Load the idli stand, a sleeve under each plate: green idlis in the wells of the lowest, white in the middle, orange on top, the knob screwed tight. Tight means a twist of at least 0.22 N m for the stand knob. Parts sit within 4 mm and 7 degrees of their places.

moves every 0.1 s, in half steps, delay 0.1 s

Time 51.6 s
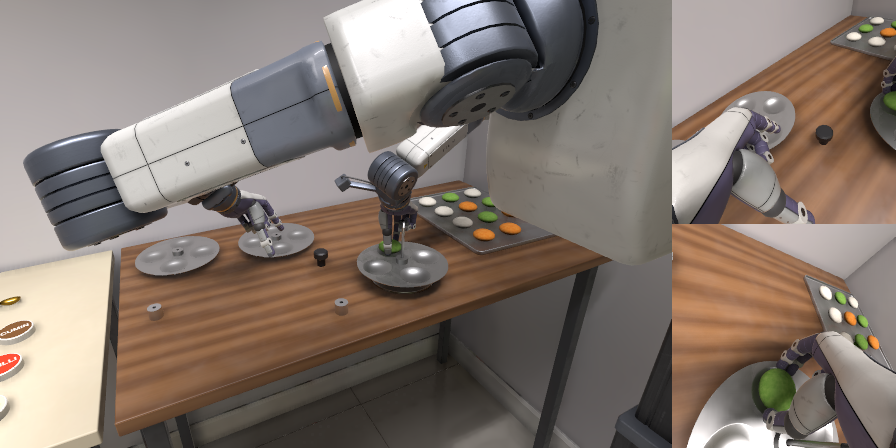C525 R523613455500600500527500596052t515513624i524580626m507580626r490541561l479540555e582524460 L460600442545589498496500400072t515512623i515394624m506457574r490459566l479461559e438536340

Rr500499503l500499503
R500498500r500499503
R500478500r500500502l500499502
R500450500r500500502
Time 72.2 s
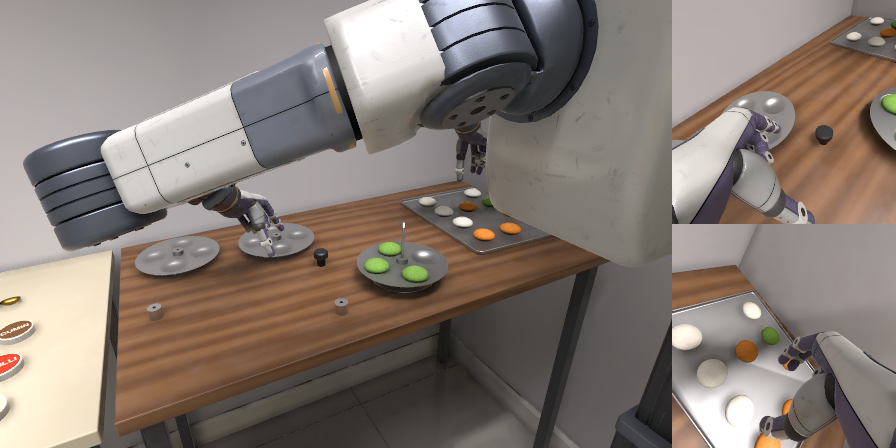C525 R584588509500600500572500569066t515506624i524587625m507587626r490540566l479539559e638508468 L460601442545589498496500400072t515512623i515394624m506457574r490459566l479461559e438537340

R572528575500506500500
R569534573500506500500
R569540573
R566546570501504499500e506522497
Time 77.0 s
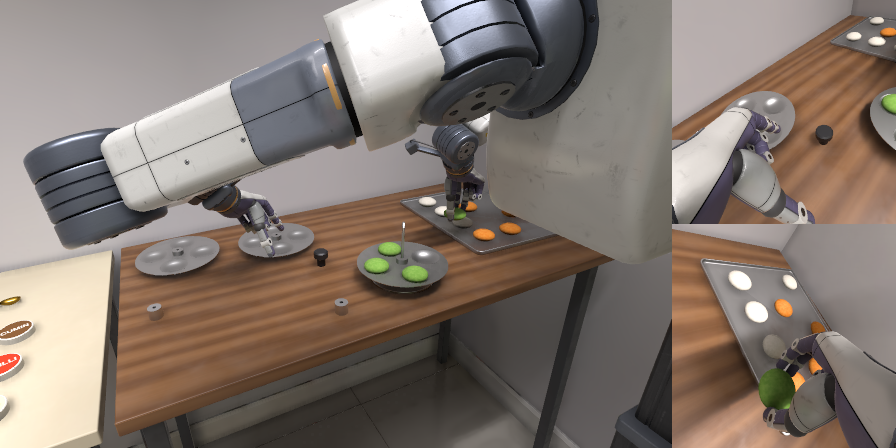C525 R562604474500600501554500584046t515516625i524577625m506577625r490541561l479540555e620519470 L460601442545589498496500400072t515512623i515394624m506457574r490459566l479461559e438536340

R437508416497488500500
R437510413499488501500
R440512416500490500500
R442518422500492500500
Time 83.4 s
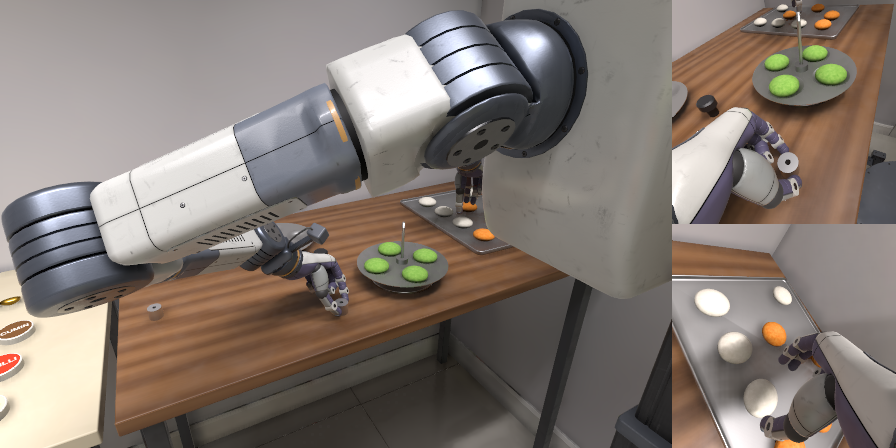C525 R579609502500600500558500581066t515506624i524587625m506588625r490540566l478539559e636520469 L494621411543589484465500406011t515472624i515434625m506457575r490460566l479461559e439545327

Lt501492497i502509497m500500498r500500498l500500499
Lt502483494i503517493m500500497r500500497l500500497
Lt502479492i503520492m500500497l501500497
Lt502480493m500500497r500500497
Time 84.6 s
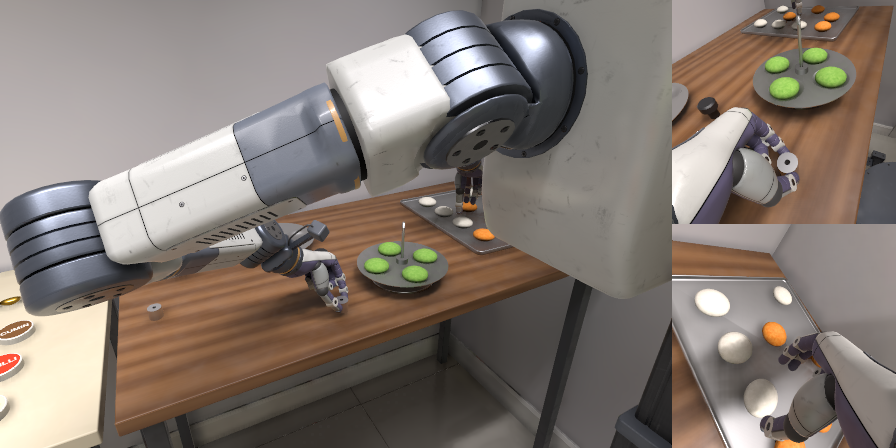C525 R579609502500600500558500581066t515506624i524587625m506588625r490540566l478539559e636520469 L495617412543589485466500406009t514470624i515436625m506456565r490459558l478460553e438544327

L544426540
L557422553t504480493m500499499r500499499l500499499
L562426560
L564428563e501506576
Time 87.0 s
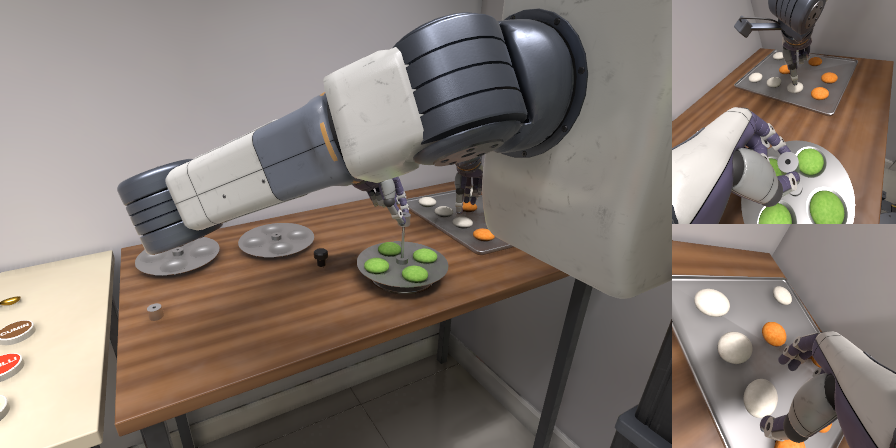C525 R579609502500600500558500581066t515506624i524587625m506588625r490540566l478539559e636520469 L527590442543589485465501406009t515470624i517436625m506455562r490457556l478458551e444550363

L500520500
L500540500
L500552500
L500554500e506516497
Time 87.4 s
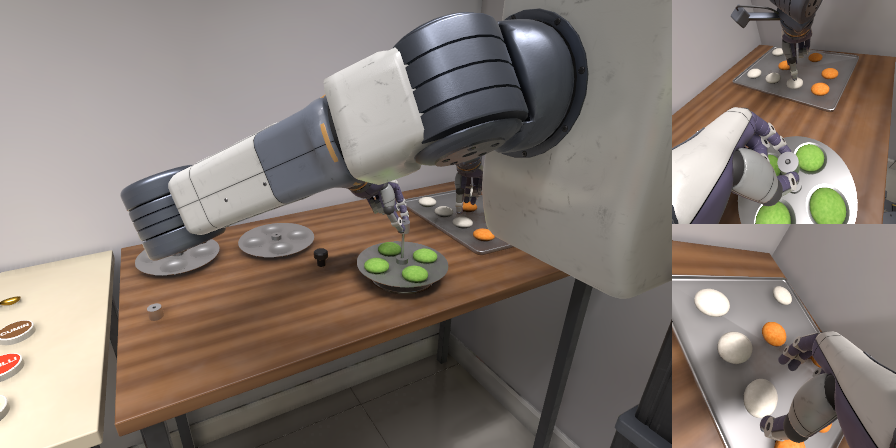C525 R579609502500600500558500581066t515506624i524587625m506588625r490540566l478539559e636520469 L527597442544589485465501406009t514470624i517436625m506455562r489457556l478458551e446553362

L500556500
L500552500
L501542499t504480493
L500528500
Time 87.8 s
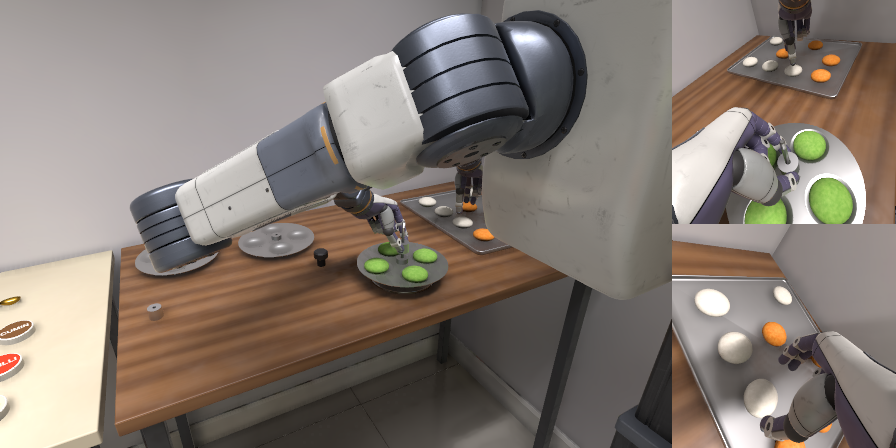C525 R579609502500600500558500581066t515506624i524587625m506588625r490540566l478539559e636520469 L527608442544589485465501406009t514470624i517436625m506455562r489457556l478458551e447557362

L499514499
hold
hold
Lt505481493
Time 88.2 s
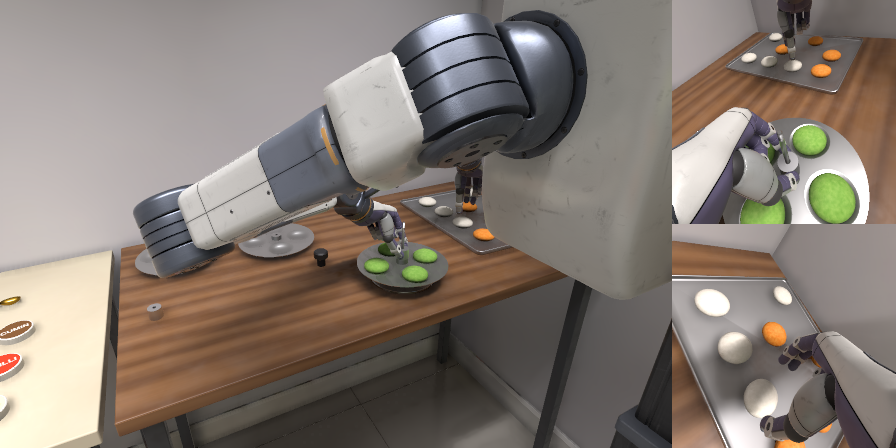C525 R579609502500600500558500581066t515506624i524587625m506588625r490540566l478539559e636520469 L527610442544589485465501406009t515469624i517436625m506455562r489457556l478458551e447557361

Lt504485496i501516495
L500498500t501495499i500506499
Lt499501500i500499500
Lt499503500i501497500
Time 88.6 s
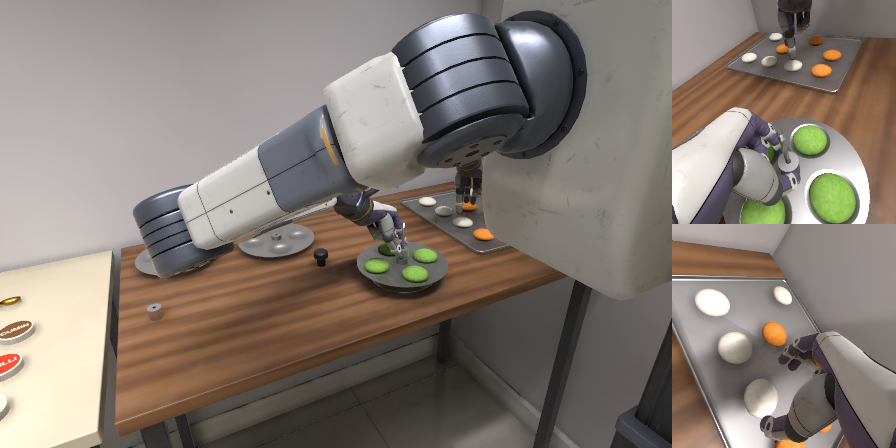C525 R579609502500600500558500581066t515506624i524587625m506588625r490540566l478539559e636520469 L527609442543589485465501406011t515470624i517435626m506455562r489457556l478458551e447557361

Lt500505500i501495500
Lt500509500i500493500m500501505r500502503l501502504
Lt500507500i498495500m500502507r501503504l500501503
Lm500501508r500502506l501502506
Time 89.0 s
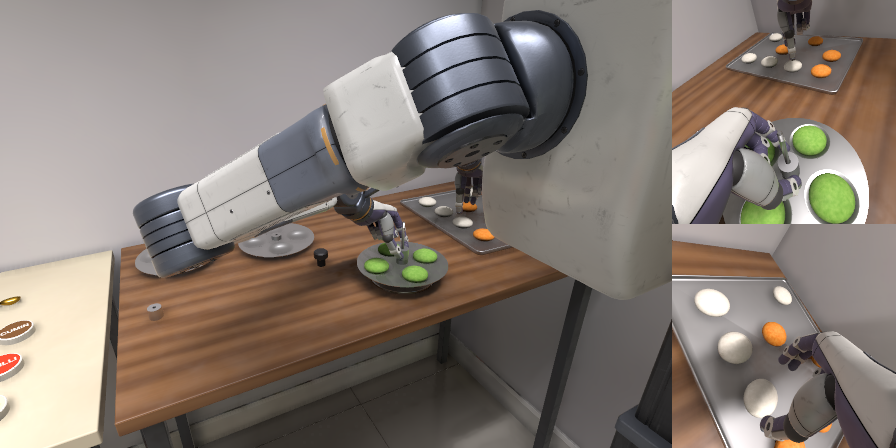C525 R579609502500600500558500581066t515506624i524587625m506588625r490540566l478539559e636520469 L527609442543589485465501406021t515478624i517428626m506456566r490459559l478460553e447557361

L496494501m500501507r500501503l500501503
L486482506m500500505r500500502l500500503
L472474514501500501500r500500502l500500502
L456476525503500506500
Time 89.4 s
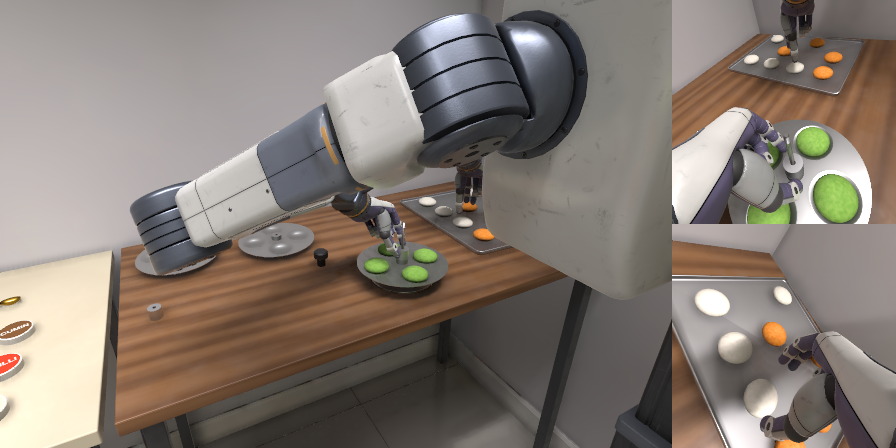C525 R579609502500600500558500581066t515506624i524587625m506588625r490540566l478539559e636520469 L524606443543589485465501406022t515479624i515427625m506457573r490460562l478460557e446555361

L447482529503500508500r500500502
L452486526502500507500r500500502l501500501
L468492519500500506500r500500502l501500501
L485496510r500500502
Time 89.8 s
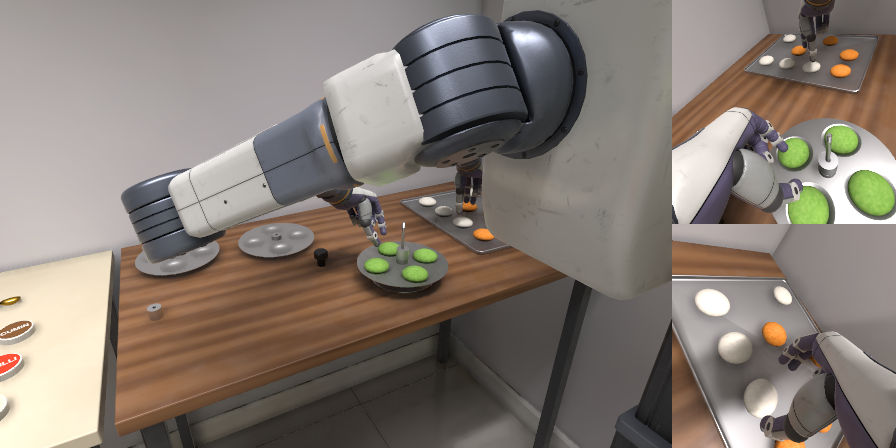C525 R579609502500600500558500581066t515506624i524587625m506588625r490540566l478539559e636520469 L515603449539591487465501406023t515479624i515427625m506457574r490460565l479461559e445552362

hold
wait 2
Lt500502501i500496501m500500503
Lt500511502i501487502m499500516
Lt500522502i504477501m498483539
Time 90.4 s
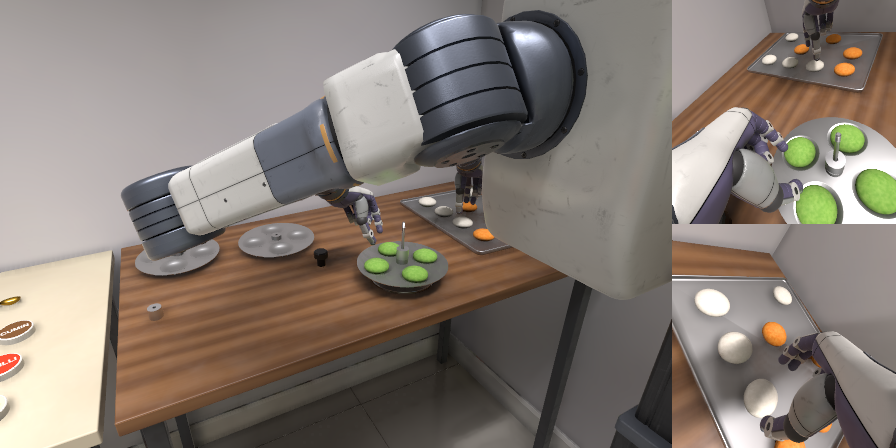C525 R579609502500600500558500581066t515506624i524587625m506588625r490540566l478539559e636520469 L514603449538591487465501406028t515483625i516422627m506457578r490460566l479461559e445552362

Lt500528499i507473498m499452547
Lt501522497i506480497m501439534
Li505489497m502459513
Lm501477501
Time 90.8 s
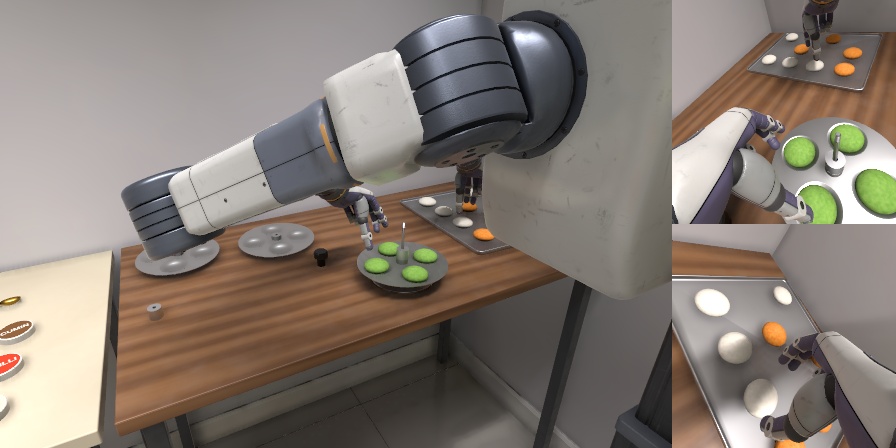C525 R579609502500600500558500581066t515506624i524587625m506588625r490540566l478539559e636520469 L514603449538591487465501406096t515510624i523395625m506402626r490460566l479461559e445552362

hold
L497500500t500498501i500503501m500503500
L480500512503500503500t500489501i500511500m500511499
L456498525503500506500
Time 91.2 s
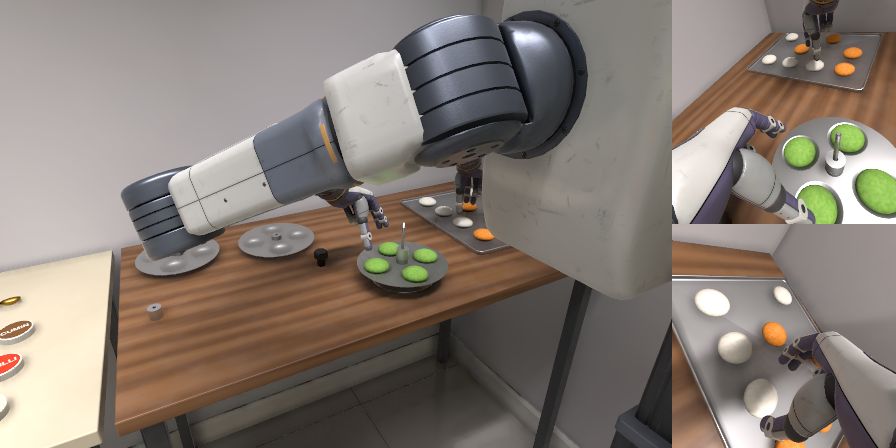C525 R579609502500600500558500581066t515506624i524587625m506588625r490540566l478539559e636520469 L512603450537592487465501406093t515509624i523401626m506401626r490460566l479461559e445552362

L433496540503500511500t500487501i500508499m500511500
L417496551504500516500i500509499m500512500e497478520
L412498553506500517500i500512500m500512500
L409498553507500518500t499498498i500512500m500512500
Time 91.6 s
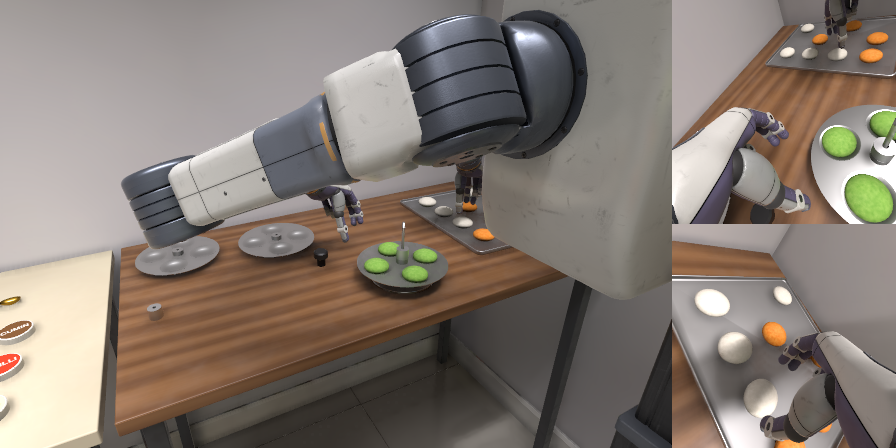C525 R579609502500600500558500581066t515506624i524587625m506588625r490540566l478539559e636520469 L496602460528595490465501406065t516496625i523415625m506416625r490460566l479461559e445548366

L409498553507500518500t499494499i500512500m500512500
L409496553506498520500t500491499i500506500m500507500
L409500553506498520500t500490500i500505500m500505500
L410502552506500520500t500489500i500504500m500503500
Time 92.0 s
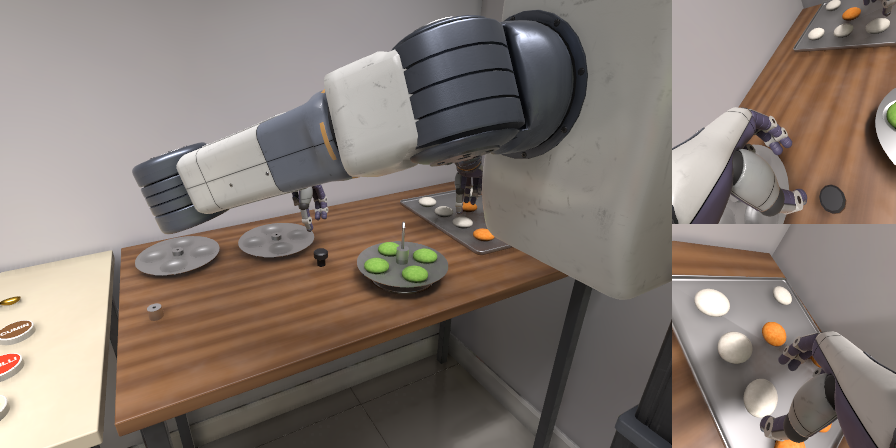C525 R579609502500600500558500581066t515506624i524587625m506588625r490540566l478539559e636520469 L475602472515599495465500406047t515488624i523425625m506426625r490460566l479461559e447546372

L412508553507500518500t500499500i500501500m500501500
L412512553507500518500t500493499i500505499m500505499r500500499l500500499e522490546
L427522543506500514500t500496500i500501500m500501500r500500501l500500501
L447528532503500511500r500500501
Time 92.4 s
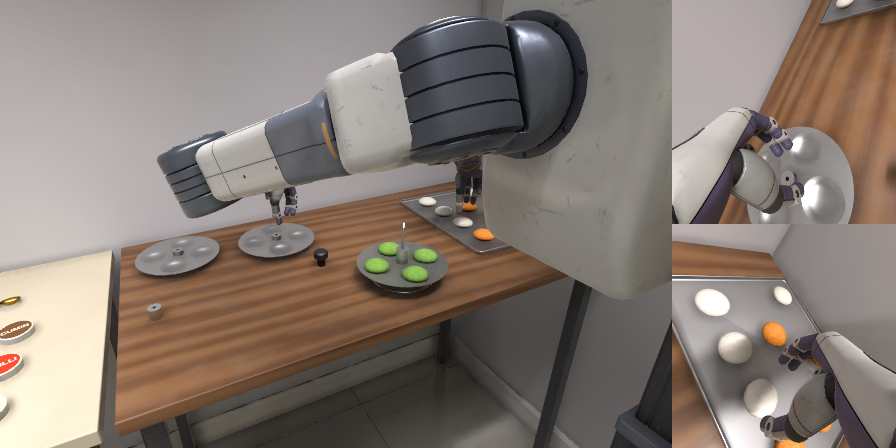C525 R579609502500600500558500581066t515506624i524587625m506588625r490540566l478539559e636520469 L457605484503600499465501406035t515481624i523430625m506430625r490460566l479461559e452545382

L470524516502498507500t500497500i500501500m500501500r500500501l500500501
R500500500 L489510506t501489498i500506499m500505499r500500497l500500498
L497502500501500501500t500499500i500499500m500499500r500500499l501500500
hold
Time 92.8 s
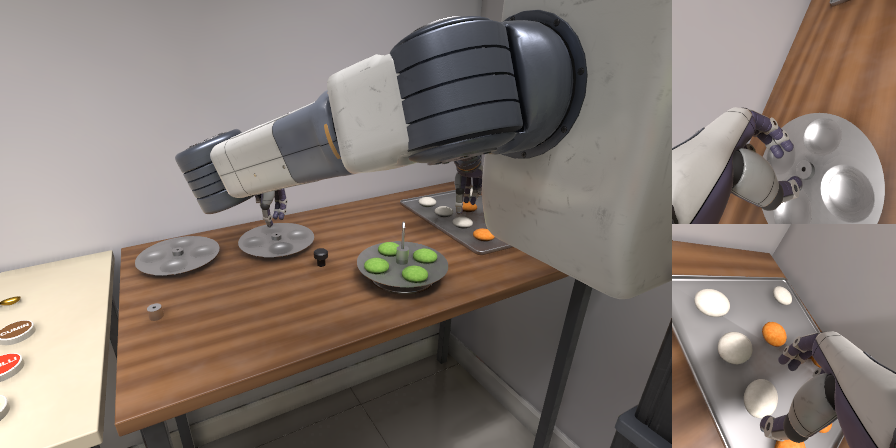C525 R579609502500600500558500581066t515506624i524587625m506588625r490540566l478539559e636520469 L453608486500600500465500406026t516473623i523433625m506433624r490460565l478461559e454546385

Li500496501
L501502501r500500501
L501520501
L501544501
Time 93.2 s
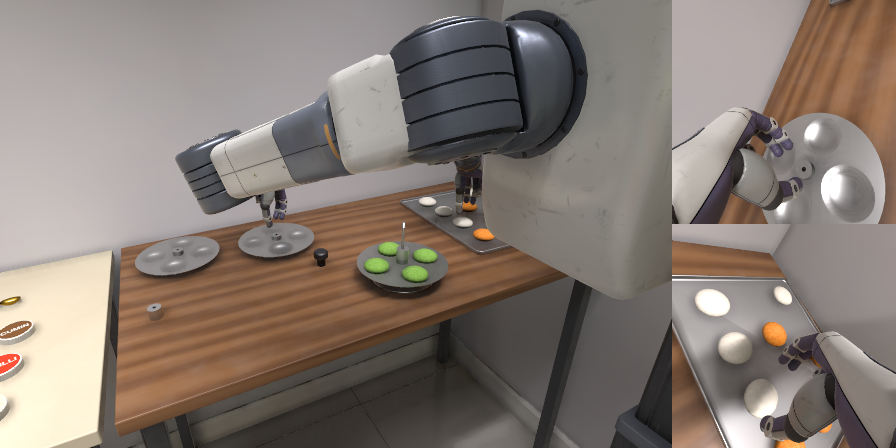C525 R579609502500600500558500581066t515506624i524587625m506588625r490540566l478539559e636520469 L453610486500600500465500406034t515478624i523428626m506429625r490460566l479461560e455547385

L501552501
L501548501
L501530501
hold
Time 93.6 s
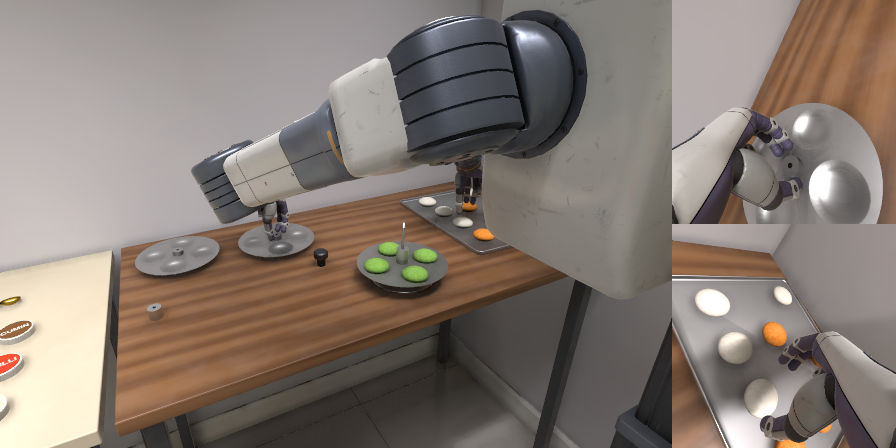C525 R579609502500600500558500581066t515506624i524587625m506588625r490540566l478539559e636520469 L453619486500600500465500406034t515478624i523429626m506429625r490460566l479461560e459551387

hold
hold
Lt500496500i500504500m500503500
Lt500488500i500513500m500511500
Lt500488500m500511500
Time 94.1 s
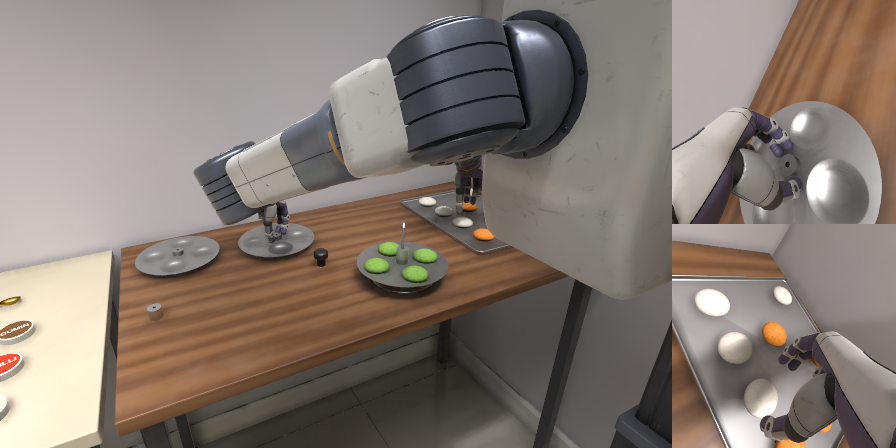C525 R579609502500600500558500581066t515506624i524587625m506588625r490540566l478539559e636520469 L453619486500600500465500406027t515474624i524432626m506432625r490460566l479461560e459551387

Lt501491498i500505498m500504499r500500499l500500499
Lt502481493i499507496m500506496r500500497l500500497
Lt503474489i498510495m500510494
Lt502481493i498509497m500509496r500500497
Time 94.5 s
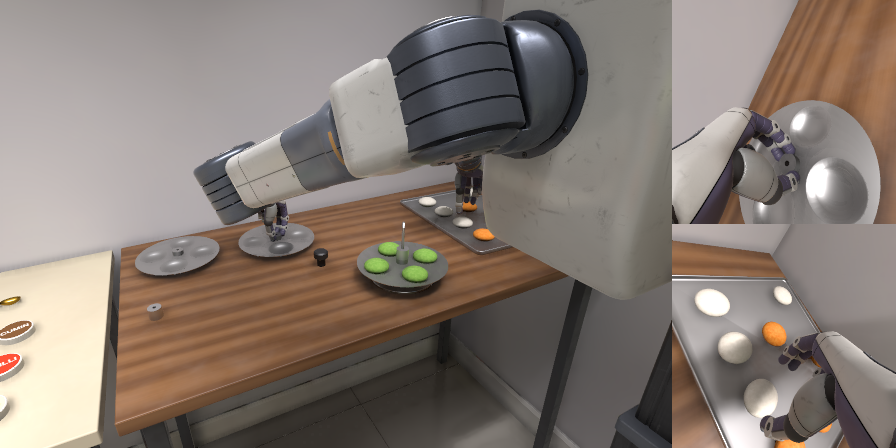C525 R579609502500600500558500581066t515506624i524587625m506588625r490540566l478539559e636520469 L453619486500600500465500406017t516468623i524437625m506436624r490460564l479461557e459551387

Lt501482494i498510497m499510496r500500497l501500498
L500500500l501499498
Lr500500497l501499498
Lr500500497l500500498
hold
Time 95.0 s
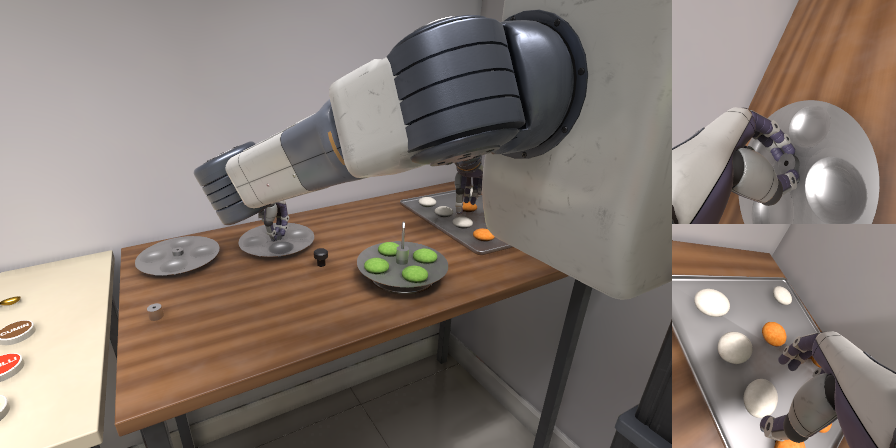C525 R579609502500600500558500581066t515506624i524587625m506588625r490540566l478539559e636520469 L453619486500600500465500406017t515468624i523437625m505436624r490460560l479460555e459551387

L500494500r500499497l500500498
L500488500
L507470496t501480493i499510497m500510496l500499498
L518454490t501482494r499499499
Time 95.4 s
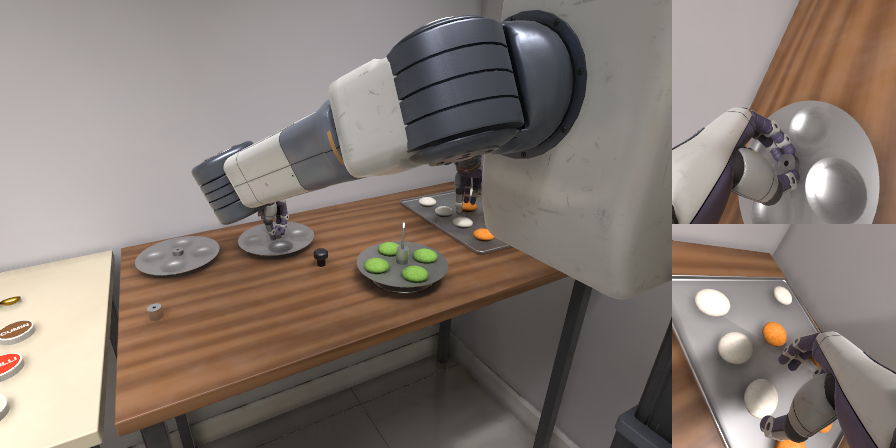C525 R579609502500600500558500581066t515506624i524587625m506588625r490540566l478539559e636520469 L454617486500600500465500406017t515468624i524437625m505436624r490459557l479460552e457550386

L537440480t502479493i498511497m500511496e460470464
L556434468t502480493i498510497m500510496r500499499l500499499
L567432460500498500500t502477491i498511496m500512495r500499499
L573434457t502474490i498513495m500513494
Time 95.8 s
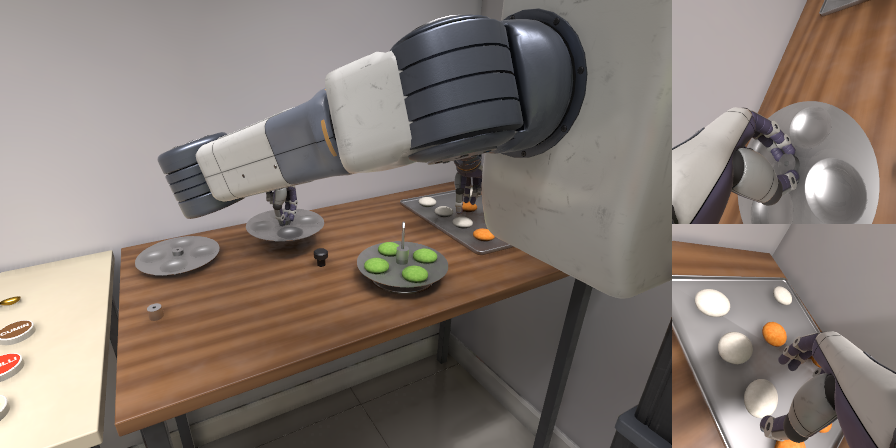C525 R579609502500600500558500581066t515506624i524587625m506588625r490540566l478539559e636520469 L464603480500600501466500406017t515469624i523438625m506436624r490458556l478458551e448544377

L574438458499498499500t503473489i498514495m500514494r500499499
L577442455
L577446455
L581448454
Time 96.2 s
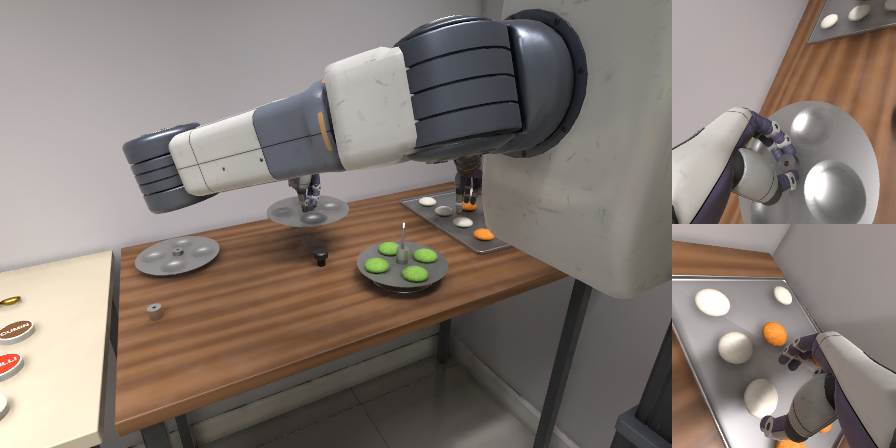C525 R579609502500600500558500581066t515506624i524587625m506588625r490540566l478539559e636520469 L480591470500600500467500406016t515468624i524438625m507436624r490457556l478458551e443539370

L583456452
L586460452499498499500e494486497
L586468452e497488503
L588476449
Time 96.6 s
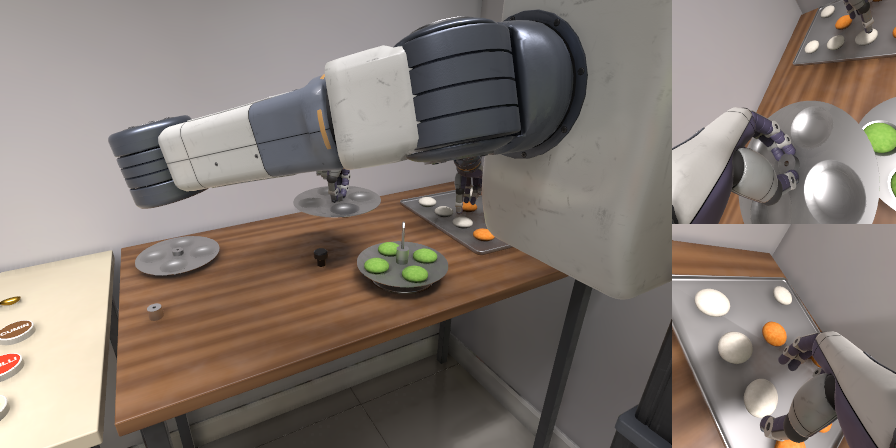C525 R579609502500600500558500581066t515506624i524587625m506588625r490540566l478539559e636520469 L498582459500600500468500405016t515468624i524438625m507436624r490457556l478458551e442537369

L590484448
L591490447500498500500
L590498448
L587508451
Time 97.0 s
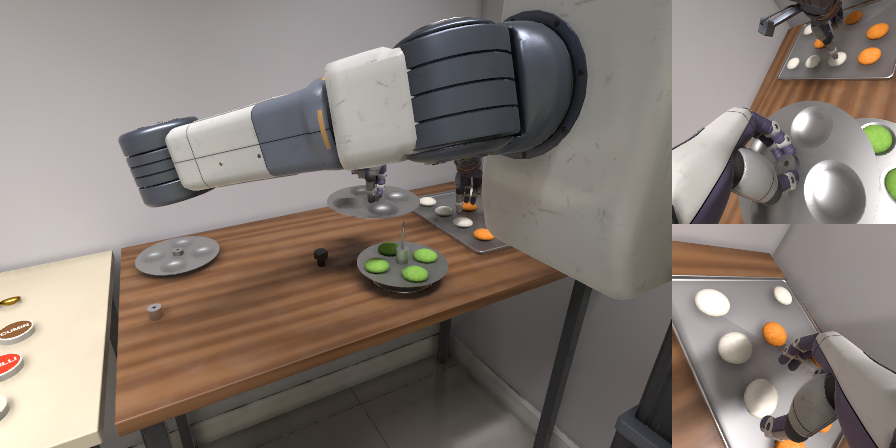C525 R579609502500600500558500581066t515506624i524587625m506588625r490540566l478539559e636520469 L518580447500600501469500405016t515468624i524438625m507436624r490457556l478458551e444539373

L569522461
L542536477e514522514
L520530488499500499500
L504512496
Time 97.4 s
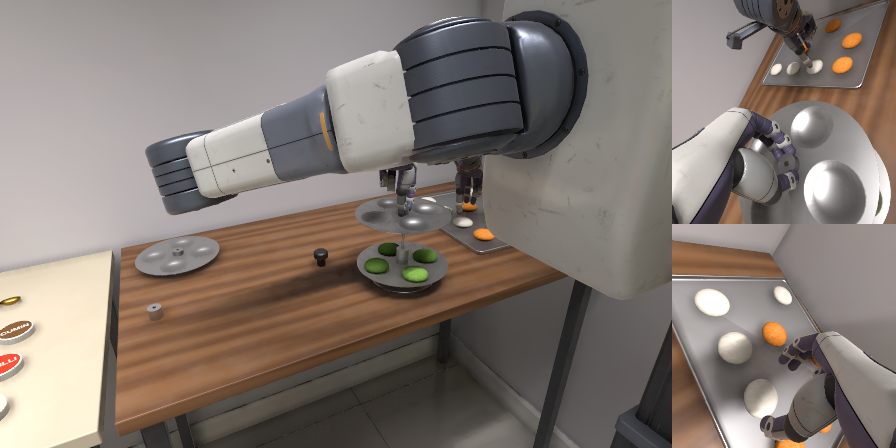C525 R579609502500600500558500581066t515506624i524587625m506588625r490540566l478539559e636520469 L528586441500600500469500405016t515468624i524438625m507436624r490457556l478458551e448544376

hold
hold
hold
L501502501500496500500
L501508501501492501500
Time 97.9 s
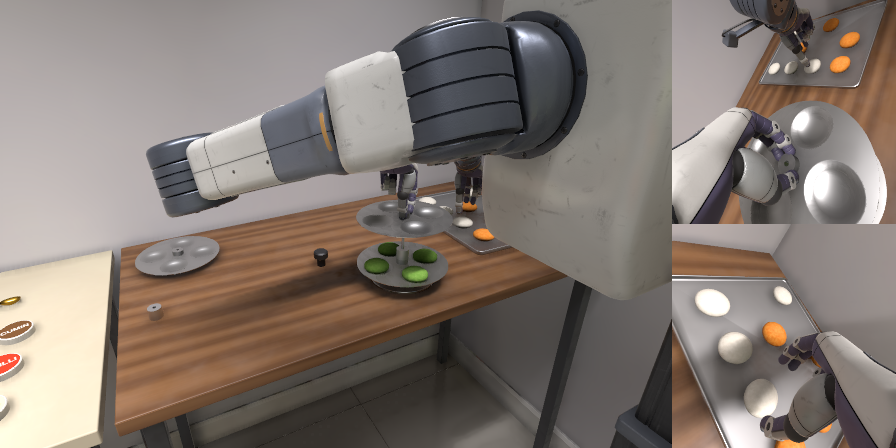C525 R579609502500600500558500581066t515506624i524587625m506588625r490540566l478539559e636520469 L528587441500600500469500405016t515468624i524438625m507436624r490457556l478458551e448545376

L503510500501492501500
L501510499t505473489i498512496
L500510500
L500512500
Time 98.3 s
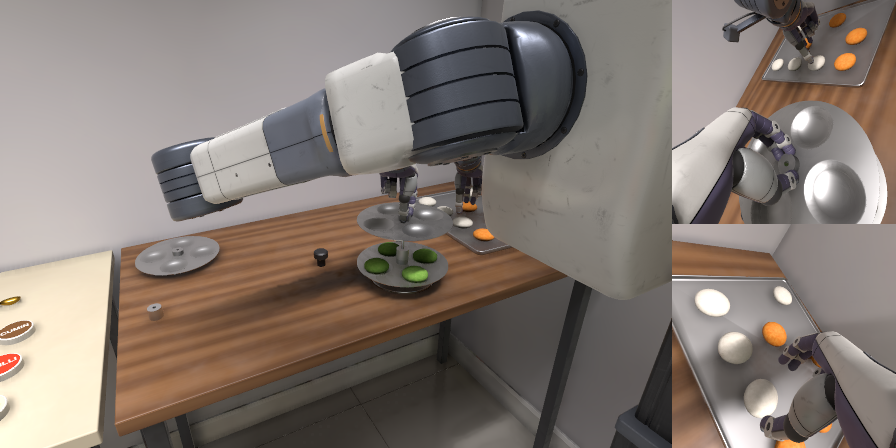C525 R579609502500600500558500581066t515506624i524587625m506588625r490540566l478539559e636520469 L528589441500600501474500404016t515468624i524438625m507436624r490457556l478458551e449547376

hold
hold
L500498500
hold
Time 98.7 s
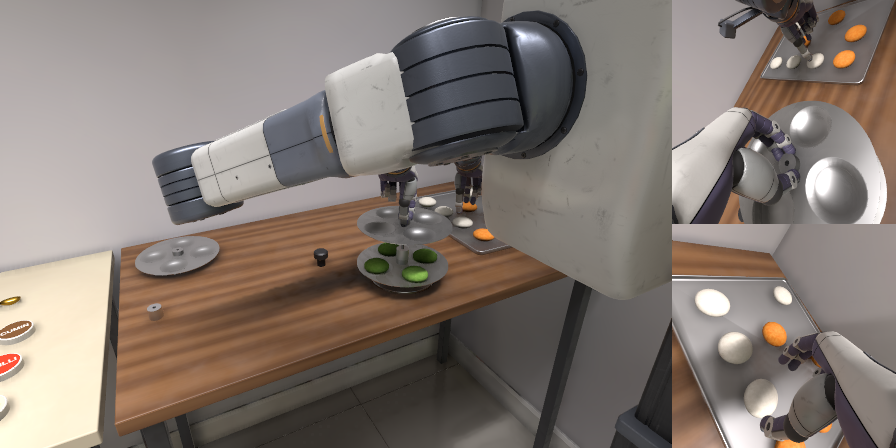C525 R579609502500600500558500581066t515506624i524587625m506588625r490540566l478539559e636520469 L528590441500600500474500404016t516468624i524438625m507436624r490457556l478458551e449547376

L500500500
L500516500
L500536500
L500548500
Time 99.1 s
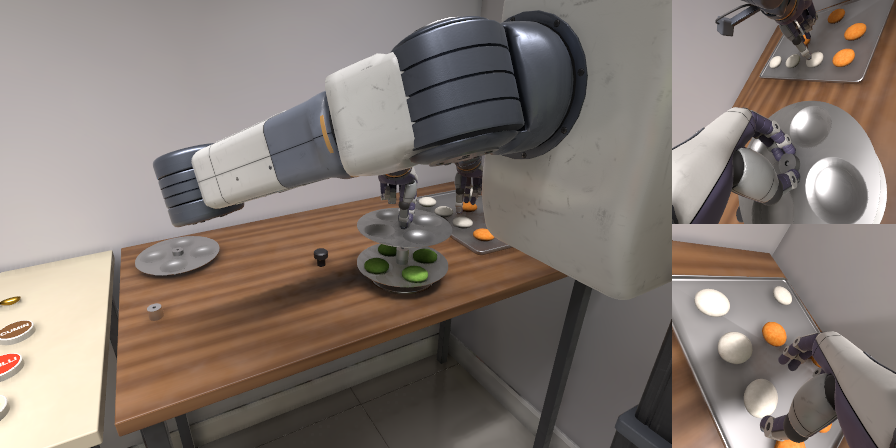C525 R579609502500600500558500581066t515506624i524587625m506588625r490540566l478539559e636520469 L528594441500600500473500404016t516468624i524438625m507436624r490457556l478458551e449549375

L500552500
L501544499
L501532499
L500518500t502473489
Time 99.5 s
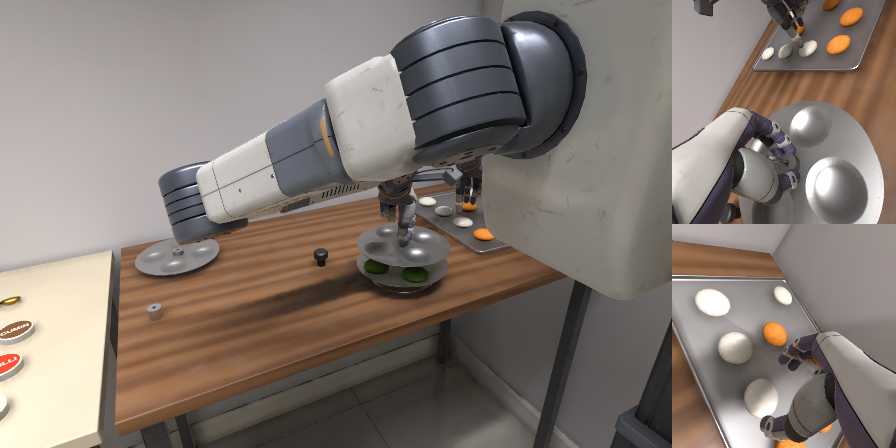C525 R579609502500600500558500581066t515506624i524587625m506588625r490540566l478539559e636520469 L528604441500600500473500404016t516468624i524438625m507436624r490457556l478458551e451554373

hold
hold
hold
Lt501483494i498508497m499509496
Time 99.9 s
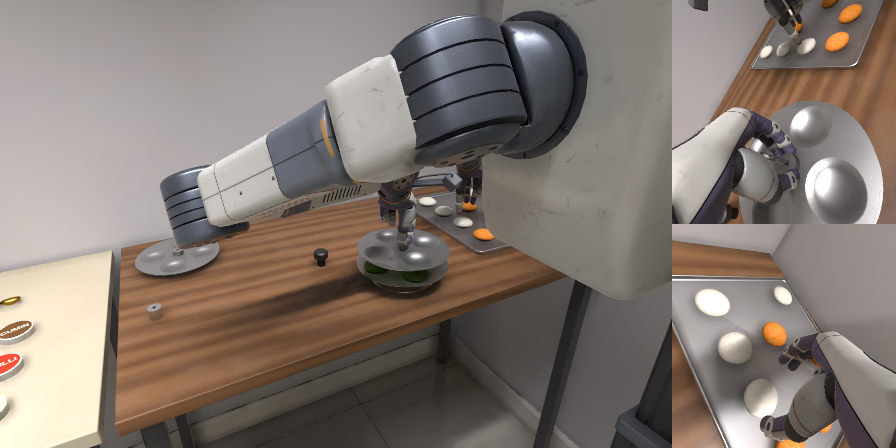C525 R579609502500600500558500581066t515506624i524587625m506588625r490540566l478539559e636520469 L528604441500600501473500404016t516468624i524438625m507436624r490457556l478458551e451555373

L500498500t500497499i500501499m500502499
Lt500502500i500498500m500498500
Lt500504500i500496500m500496500
Lt500507500i500493500m500493500r500501502l500501501
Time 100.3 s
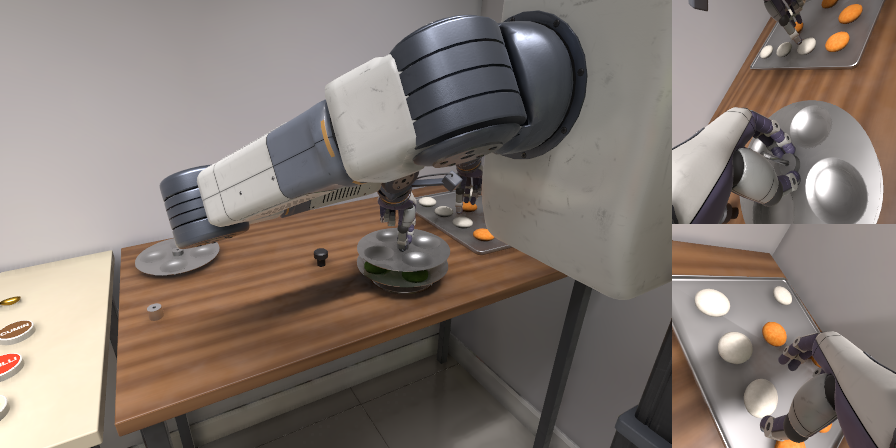C525 R579609502500600500558500581066t515506624i524587625m506588625r490540566l478539559e636520469 L528604441500600501473500404021t516471624i524435625m507434625r490457556l478458551e451555373

Lt500508500i500493500m500493500r500503503
Lt499505500m500497500r500502506l501502505
L499496499t499504501i500497501m500498501r500501504l500501504
L487476502r500500503l500501503e489478500
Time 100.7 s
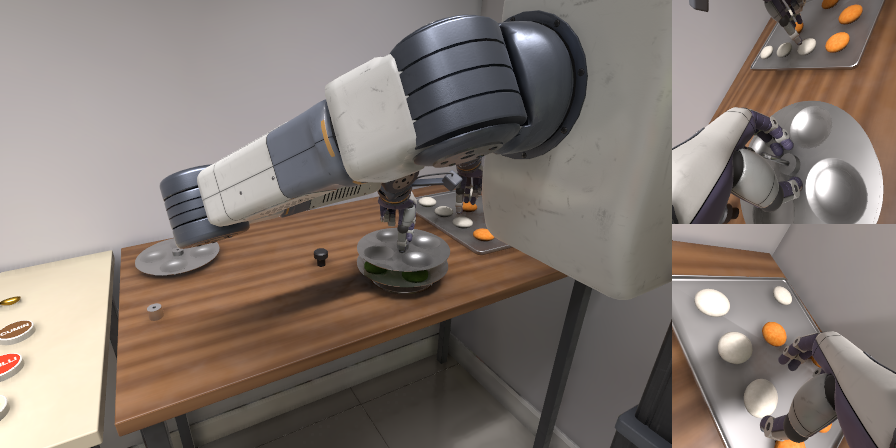C525 R579609502500600500558500581066t515506624i524587625m506588625r490540566l478539559e636520469 L528604441500600501473500404035t515478624i524428625m507428625r490460561l478460555e451554373

L473450505500498497500r500499504l501501503
L455438503500496494500r500500504l501501503
L438442495498494493500
L415466484500492492500r500500502l500500502
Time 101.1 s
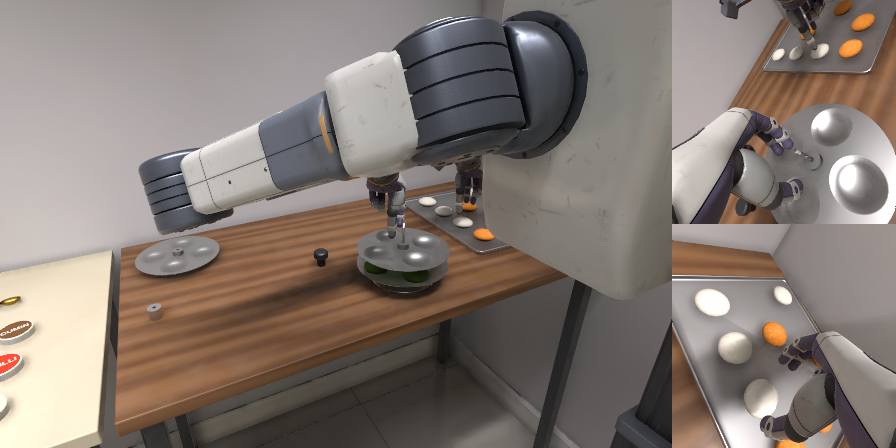C525 R579609502500600500558500581066t515506624i524587625m506588625r490540566l478539559e636520469 L519592442503600500476501403037t515480625i524428626m507427626r490460565l479461558e444546368

L399494474500492492500
L389508470500490489500
L392512470500490489500e475462400
L391512472500490489500
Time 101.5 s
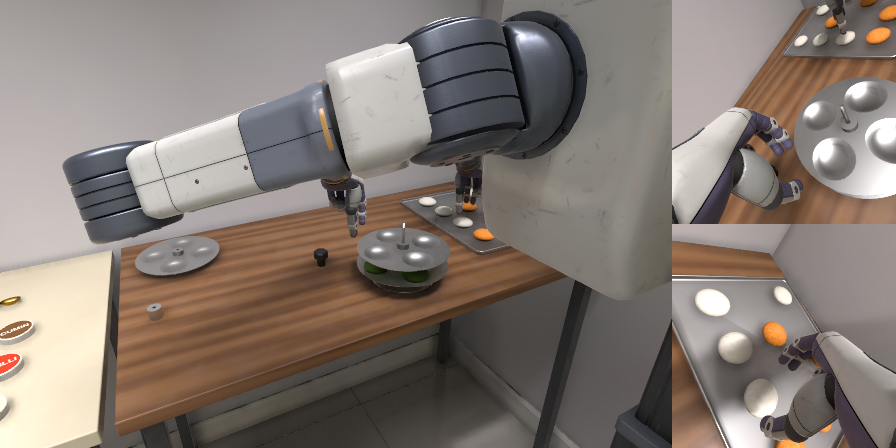C525 R579609502500600500558500581066t515506624i524587625m506588625r490540566l478539559e636520469 L497593436511599501483502401037t515480625i524428626m507427626r490460566l479461559e437539346

L391514472500490489500
L392514470498490487500
L392514470498488487500
L391514472500488489500
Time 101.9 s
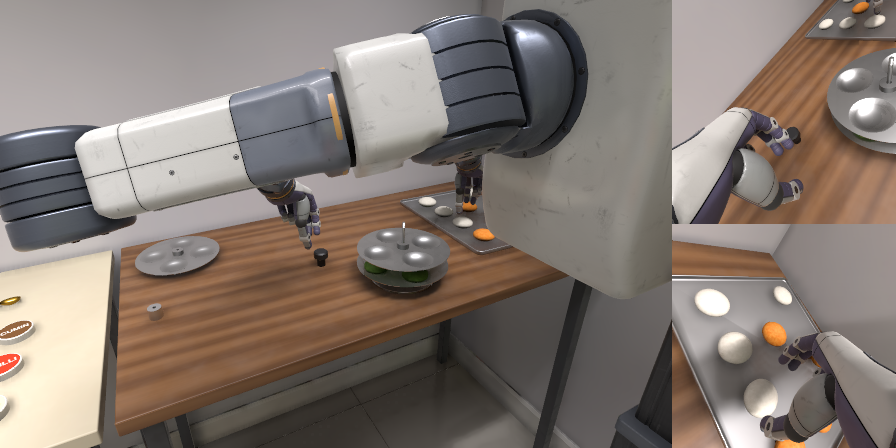C525 R579609502500600500558500581066t515506624i524587625m506588625r490540566l478539559e636520469 L473595430520598501491503400037t515480625i524428626m507427626r490459566l479461559e435532329

L391514472500490489500
L394514472500490489500
L392516470498488487500
L394514472498490487500
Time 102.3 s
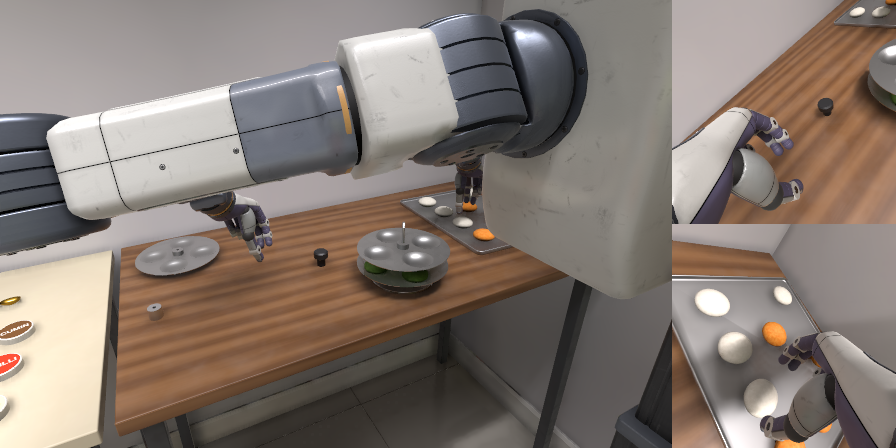C525 R579609502500600500558500581066t515506624i524587625m506588625r490540566l478539559e636520469 L450598424528596503500503400037t515480625i524428626m507427626r490459566l479461559e436529321

L394514472498490490500
L394514472498490490500
L395514470500490489500
L394516472500492489500e499510518
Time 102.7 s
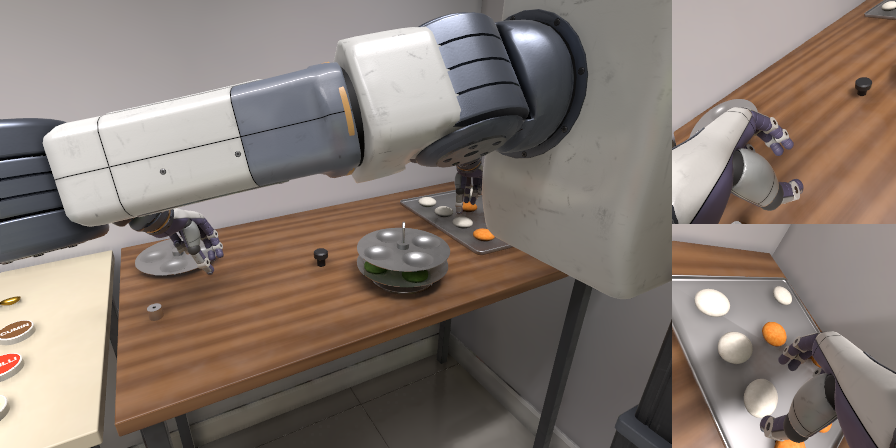C525 R579609502500600500558500581066t515506624i524587625m506588625r490540566l478539559e636520469 L427601419536593504508502400037t515480625i524428626m507427626r490459566l479461559e436531320

L392518470500492492500
L392520473500490492500
L396526472500490492500
L418534476498494493500
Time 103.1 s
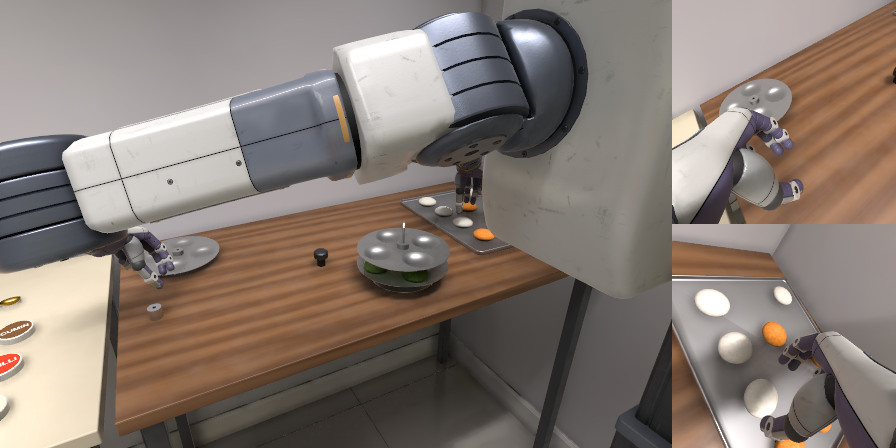C525 R579609502500600500558500581066t515506624i524587625m506588625r490540566l478539559e636520469 L404605413543590507514501401037t515480625i524428626m507427626r490459566l479461559e436536329

L442540482499496496500
L469528492499496499500
L490510496
hold
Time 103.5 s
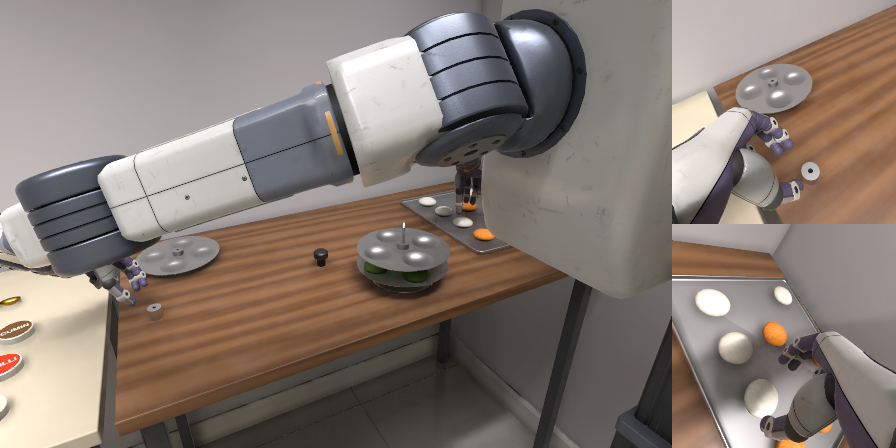C525 R579609502500600500558500581066t515506624i524587625m506588625r490540566l478539559e636520469 L396611411545589508517500401037t515480625i524428626m507427626r490459566l479461559e437541337

hold
hold
Lt500502500i499496500m499503498
Lt500512501i497485501m498517488
